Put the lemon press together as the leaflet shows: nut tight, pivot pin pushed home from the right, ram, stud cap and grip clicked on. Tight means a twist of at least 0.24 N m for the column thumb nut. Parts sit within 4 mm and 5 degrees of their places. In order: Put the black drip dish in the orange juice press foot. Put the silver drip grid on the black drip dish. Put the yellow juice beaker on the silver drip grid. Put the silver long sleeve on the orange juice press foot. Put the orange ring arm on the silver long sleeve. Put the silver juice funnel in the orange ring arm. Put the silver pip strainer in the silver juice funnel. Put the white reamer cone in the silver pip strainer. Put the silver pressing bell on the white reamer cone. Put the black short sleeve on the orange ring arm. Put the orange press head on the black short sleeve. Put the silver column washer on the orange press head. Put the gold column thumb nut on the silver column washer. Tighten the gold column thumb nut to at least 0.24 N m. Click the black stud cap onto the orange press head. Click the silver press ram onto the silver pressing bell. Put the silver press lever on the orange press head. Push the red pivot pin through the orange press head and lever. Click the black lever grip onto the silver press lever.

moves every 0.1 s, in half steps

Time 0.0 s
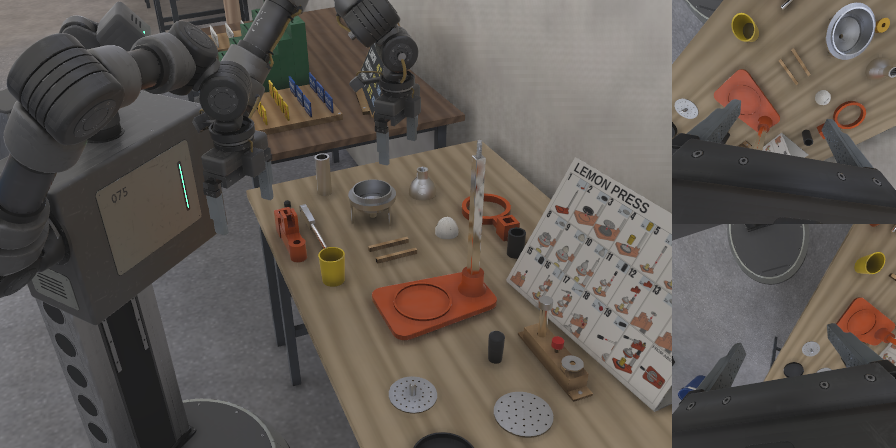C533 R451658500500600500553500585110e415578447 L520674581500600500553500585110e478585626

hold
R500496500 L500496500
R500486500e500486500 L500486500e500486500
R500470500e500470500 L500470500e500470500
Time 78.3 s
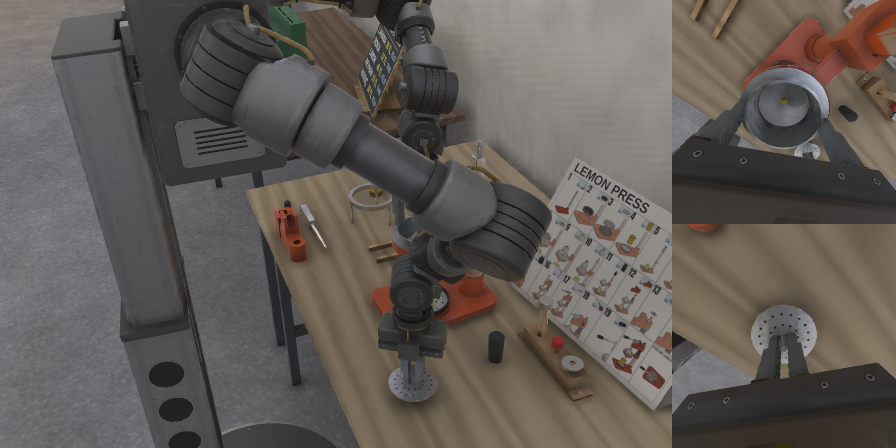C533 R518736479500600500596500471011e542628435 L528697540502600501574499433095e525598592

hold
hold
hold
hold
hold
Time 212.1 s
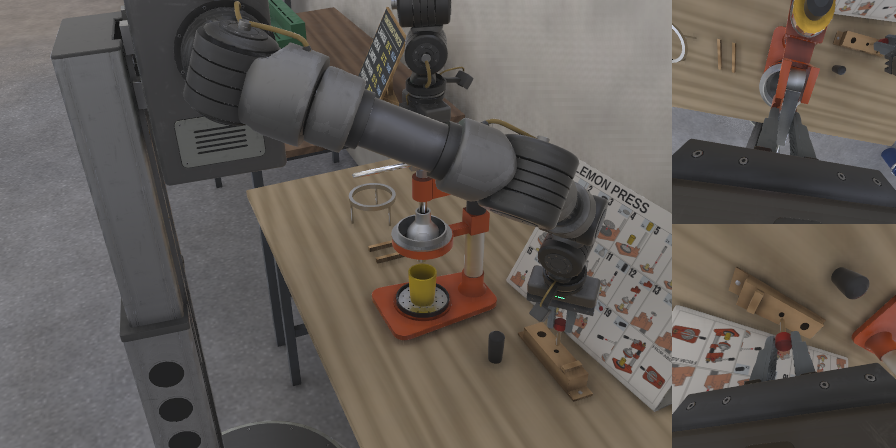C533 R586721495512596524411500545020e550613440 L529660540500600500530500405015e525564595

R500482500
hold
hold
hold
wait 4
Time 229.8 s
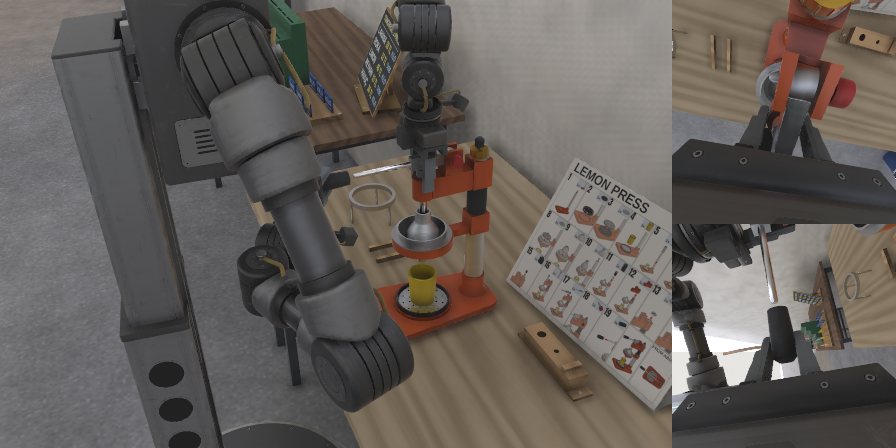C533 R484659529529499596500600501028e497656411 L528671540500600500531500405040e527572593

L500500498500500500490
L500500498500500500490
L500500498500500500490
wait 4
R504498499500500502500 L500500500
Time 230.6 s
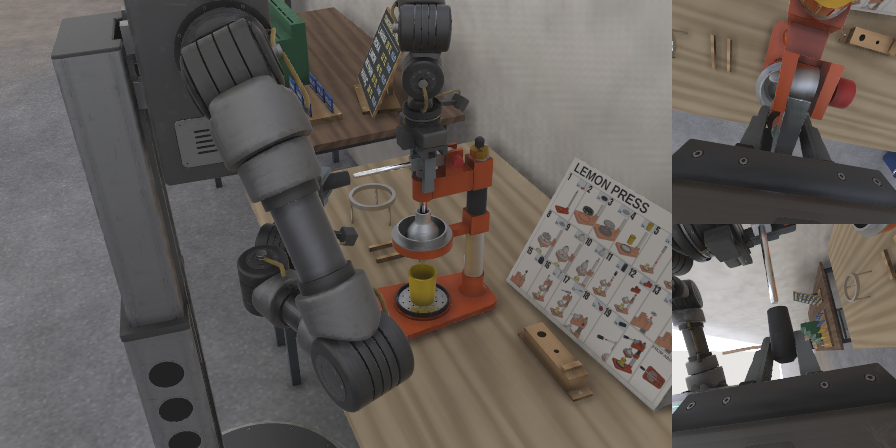C533 R484659529529499596501600500028e497656411 L528671540500600500532500405039e527572593

R510496498500498502500
R512498500
R513500502
R513500504
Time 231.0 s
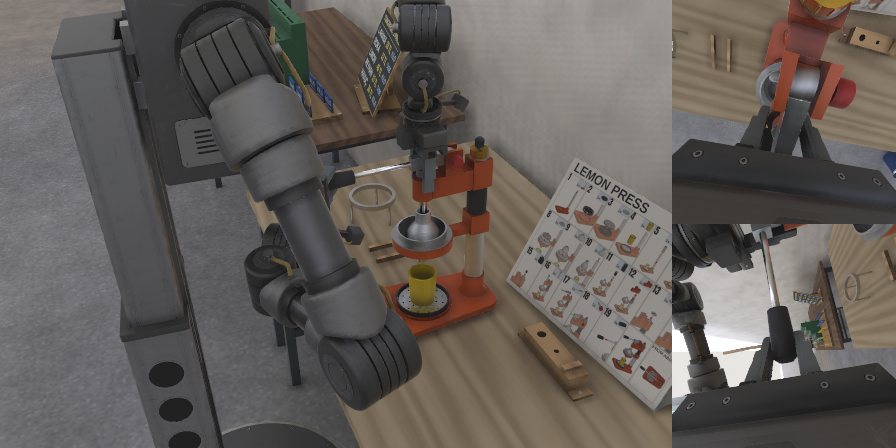C533 R487658529528499596500600501028e499655411 L528671540500600500532500405039e527572593

R511498504
hold
hold
hold
R506500501
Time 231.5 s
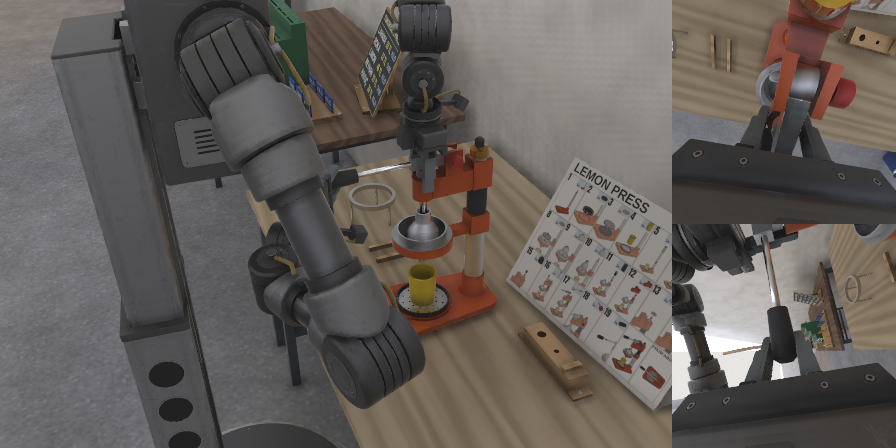C533 R488658530528499596500600501028e500655411 L528671540500600500532500405039e527572593

R513500504
R519500507
R522500508
R524500508
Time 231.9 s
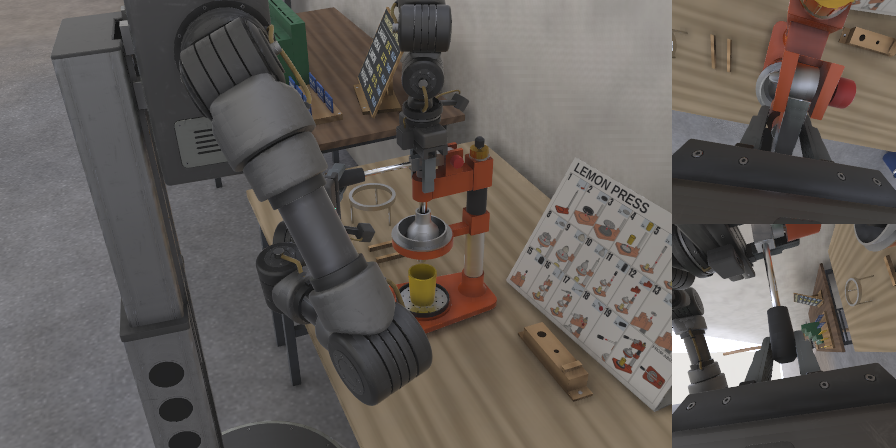C533 R491658531528499596500600501028e503654412 L528671540500600500532500405039e527572593

R521500506 L498500500
R517500505 L494500499
R517500505 L489500498
R524500508 L485500497
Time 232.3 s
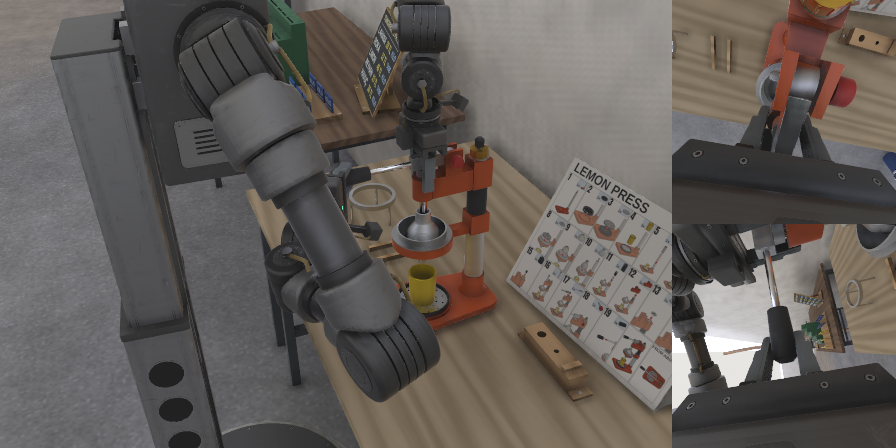C533 R493658532527499596500600501028e505653412 L528671540501600500532500405040e527572593

R528498509 L481500495
hold
R528498509
hold
hold
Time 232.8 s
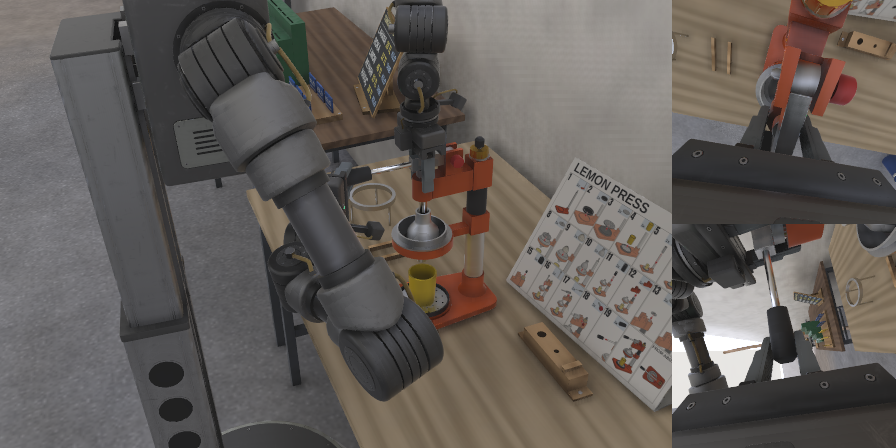C533 R494658532526499596500600501028e506652412 L528671540503600501532500405040e527572592

R515498503498506502500e505502507 L491502497
R504498499497506505500 L498500500
R498500498 L500500500
R493502497
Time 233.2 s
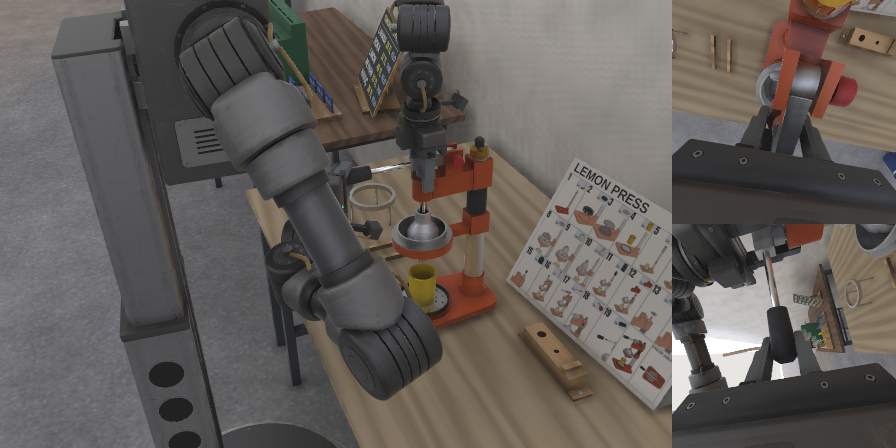C533 R494658532528500596499600500028e505653412 L528671540501600500531500405040e527572593

hold
R493500497
hold
hold
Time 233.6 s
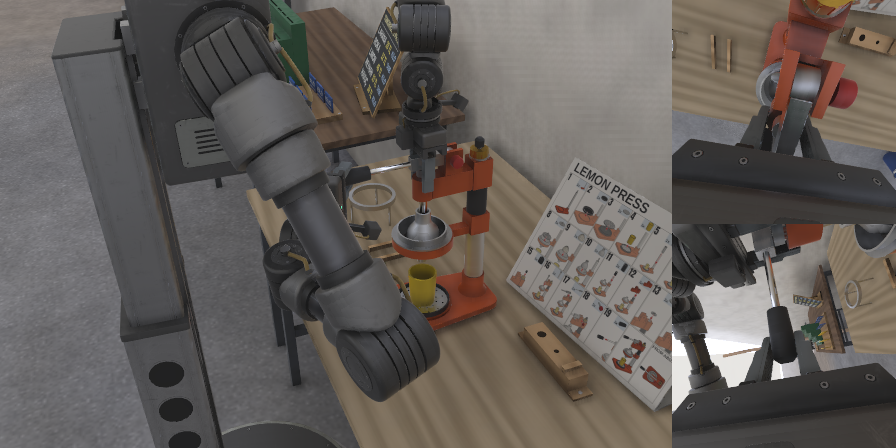C533 R493658531529500596499600500028e505653412 L528671540500600500531500405039e527572593

R498502498
R502502500500500502518 L502500502500502500518
hold
R502500500498500502500
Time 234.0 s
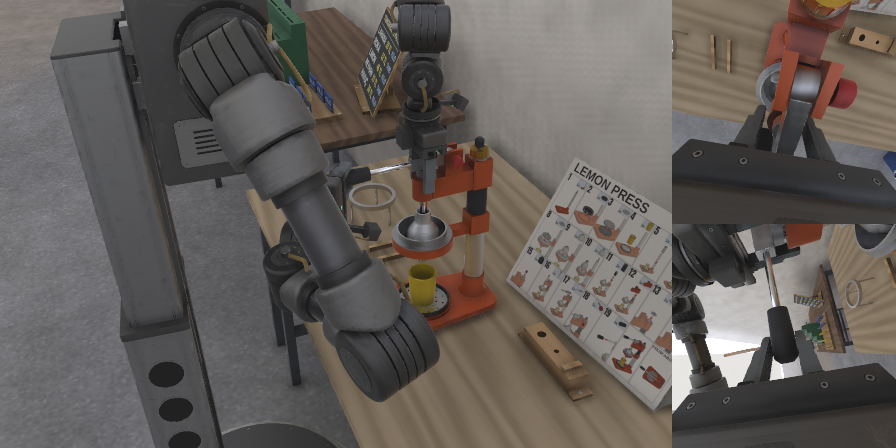C533 R494658531529500596499600500038e505653412 L528671540500600500531500405055e527572593

hold
hold
hold
R497500496
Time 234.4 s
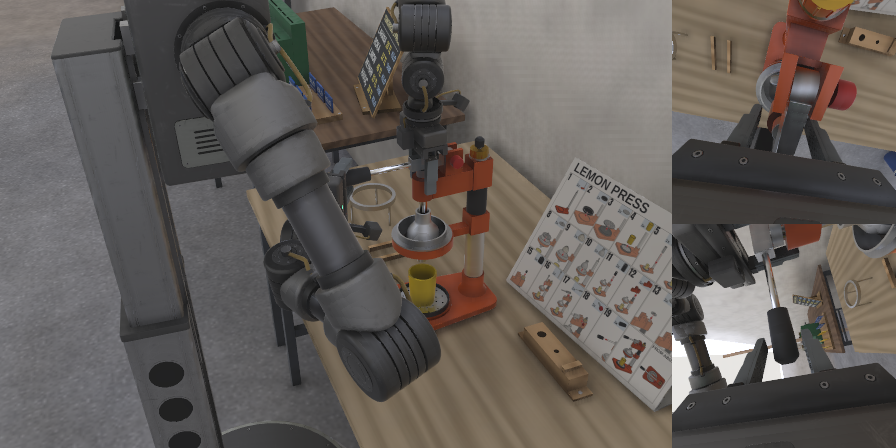C533 R494658531529501596498600500046e505653412 L528671540500600500531500405057e527572593

R493500481 L498492498
R489500461 L500482500
R491500437 L500464500
R494498420e493452426 L500448498
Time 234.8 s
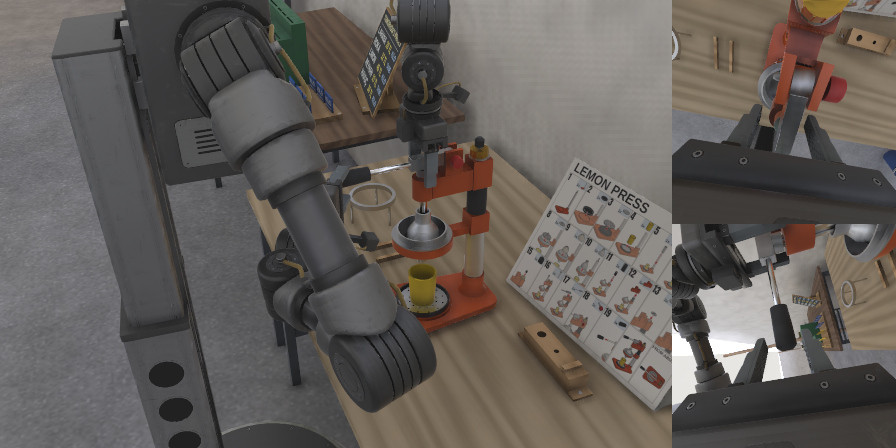C533 R492658522529501596498600499046e503650404 L528666540500600500531500405057e526569593

R506498406e497432415 L500436498
R517498402e498418411 L498430500
R525500398e495410414 L500418500
R525502398e490408421 L500410500e481426507
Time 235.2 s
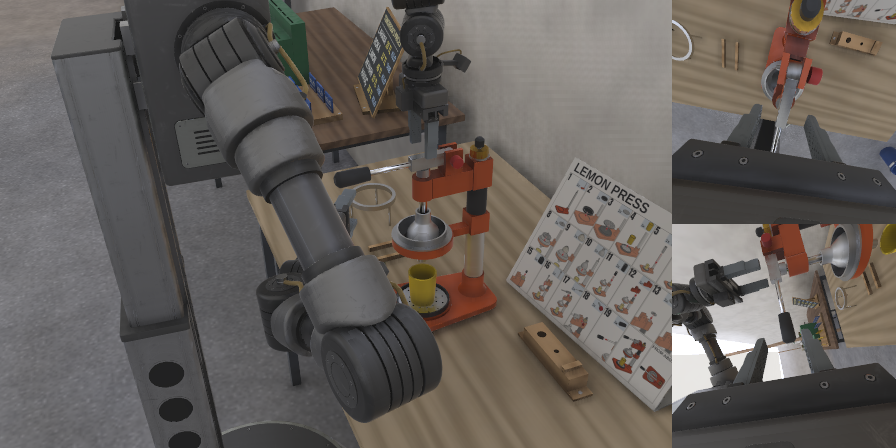C533 R496658501529501596498600499046e502633386 L528650540501600500531500405057e524558595

R525500400e477406425 L498418500e481432505
R523500400e465408431 L498436500
R522500405 L500464500
R521500413
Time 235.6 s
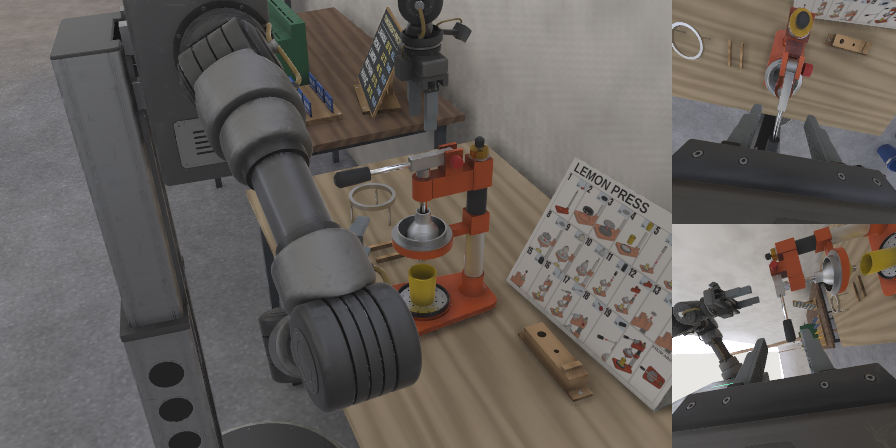C533 R500658480528501596498600499046e496614372 L528639540501600500531500405057e521547596

R517500438
R513500461
R505500483
L498500500
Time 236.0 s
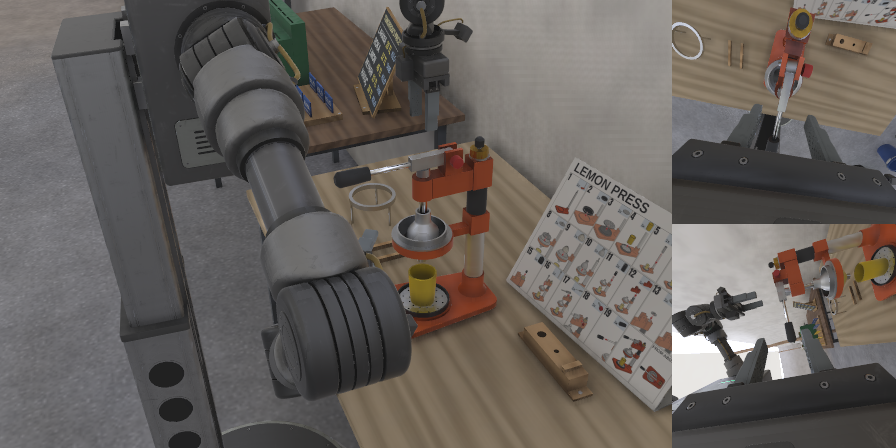C533 R502658473528501596498600500046e493606368 L528639540500600500531500405057e521547596

hold
hold
hold
hold
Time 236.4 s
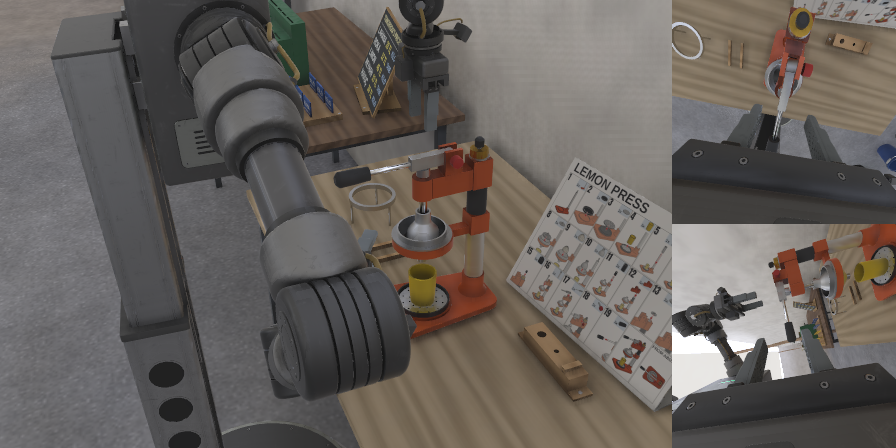C533 R502658473529501596498600500046e493606368 L528639540500600500531500405057e521547596

hold
hold
hold
hold
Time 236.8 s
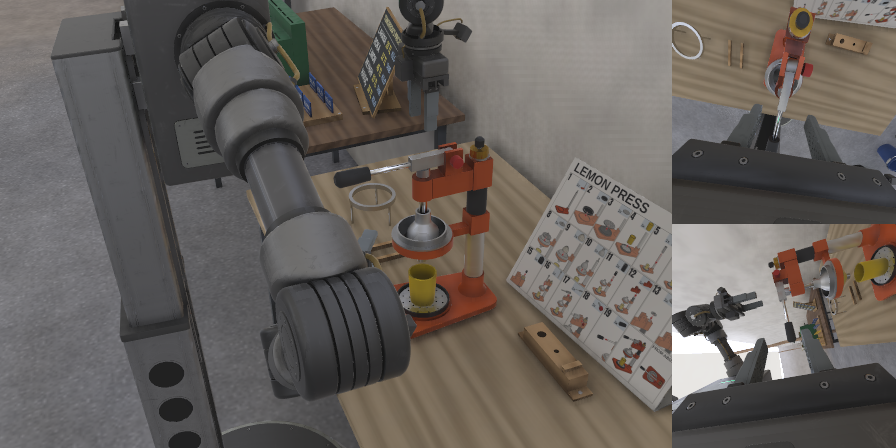C533 R502658473529501596498600500046e493606368 L528639540500600500531500405057e521547596

done
